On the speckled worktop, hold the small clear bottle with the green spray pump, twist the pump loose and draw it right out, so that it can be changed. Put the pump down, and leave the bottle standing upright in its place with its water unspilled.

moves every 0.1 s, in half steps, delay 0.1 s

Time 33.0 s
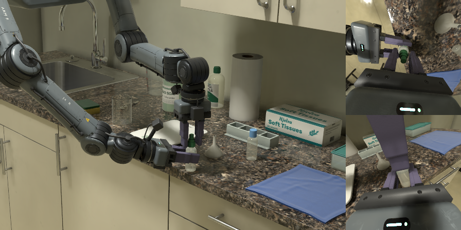C519 R522661639594521528528500404030e403592617 L518652638500600500597500525033e470598714

L500500500500608500500
L500500500500608502500
L500500500502608500500
L500500498500600500500
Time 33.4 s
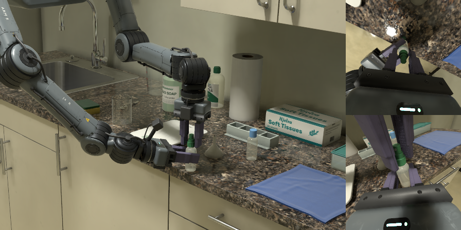C519 R522661639594521528528500404030e403592617 L518652638500600500584500445033e471598714

L500500500500562500500
L500500500500522500500
hold
L500500500500498502467
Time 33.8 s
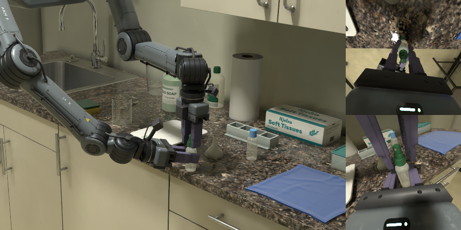C519 R522661639594521528528500404030e403592617 L518652638500600500557500418033e472597713

hold
L500500500500500500500
hold
hold
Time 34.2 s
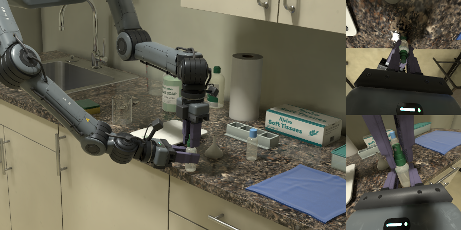C519 R522661639594521528528500404030e403592617 L518652638500600500557500418022e472597713

hold
L500500500500492500500
L500500500500454500500
L500500500500416500500
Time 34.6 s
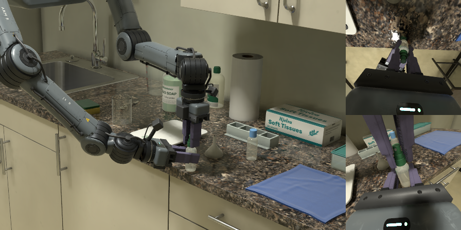C519 R522661639594521528528500404030e403592617 L518652638500600500569500427022e472597713

L500500500500398500500
L500500500500394498500
L500500500500394500500
L500500500500394500500
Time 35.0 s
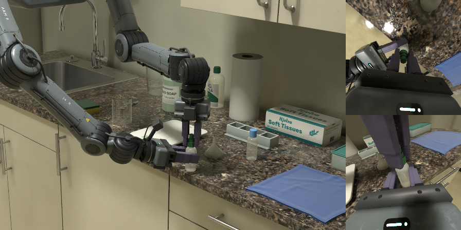C519 R522661639594520528528500404030e403592617 L518652638500600500599500488022e470598714

L500500500500394500500
L500500500500394500500
L500500500500396500500
L500500500500396500500
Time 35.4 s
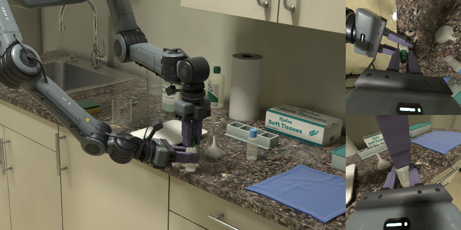C519 R522661639594521528528500404030e403592617 L518652638500600500570500571022e470598714

L500500500500394500500
L500500500500394500500
L500500500500394500500
L500500500500394500500
